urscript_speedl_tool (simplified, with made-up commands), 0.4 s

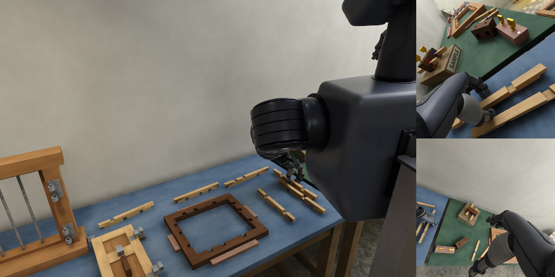R 620 168 995, 0 100 0, -13 0 99, 96, tips 15 -12 123, 21 106 124, 4 106 125, -13 107 122, -28 104 102. L 378 743 1104, 1 100 -1, -88 0 -48, 31, tips 15 -24 124, 24 -70 125, 6 -70 125, -10 -40 66, -21 -39 60. Base. Camera 1653, -1 41 91, 100 4 0

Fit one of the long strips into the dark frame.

right: speedl(in_tool([0.000, 0.000, 0.000, 0.00, 0.00, 0.00]), a=5)
right: rq_move(0)
right: set_thumb([0.000, 0.000, 0.000])
right: set_index([0.000, 0.000, 0.000])
right: set_middle([0.000, 0.000, 0.000])
right: set_ring([0.000, 0.000, 0.000])
right: set_little([0.000, 0.000, 0.000])
left: speedl(in_tool([0.000, 0.000, 0.000, 0.00, 0.00, 0.00]), a=5)
left: rq_move(196)
left: set_thumb([0.000, -0.013, 0.000])
left: set_index([-0.001, 0.012, -0.001])
left: set_middle([0.000, 0.013, 0.000])
left: set_ring([0.000, 0.000, 0.000])
left: set_little([0.000, 0.000, 0.000])
set_base([0.000, 0.000, 0.000])
